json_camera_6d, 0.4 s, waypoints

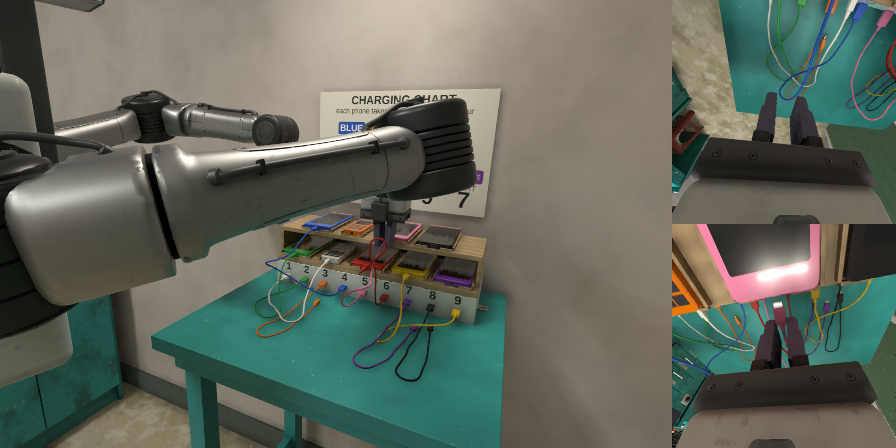R 105 34 785, 1 95 32, 90 13 -41, 11. L -127 -17 785, -3 97 25, 90 13 -41, 20. Base. Camera 383, 3 -97 -24
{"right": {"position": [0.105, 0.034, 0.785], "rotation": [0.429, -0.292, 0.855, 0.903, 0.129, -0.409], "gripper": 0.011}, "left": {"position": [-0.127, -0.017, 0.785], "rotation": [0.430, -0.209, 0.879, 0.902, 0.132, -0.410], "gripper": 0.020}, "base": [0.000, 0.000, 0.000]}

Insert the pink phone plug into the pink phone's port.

{"right": {"position": [0.105, 0.033, 0.787], "rotation": [0.429, -0.293, 0.854, 0.903, 0.128, -0.409], "gripper": 0.000}, "left": {"position": [-0.127, -0.017, 0.785], "rotation": [0.430, -0.208, 0.879, 0.902, 0.132, -0.410], "gripper": 0.020}, "base": [0.000, 0.000, 0.000]}
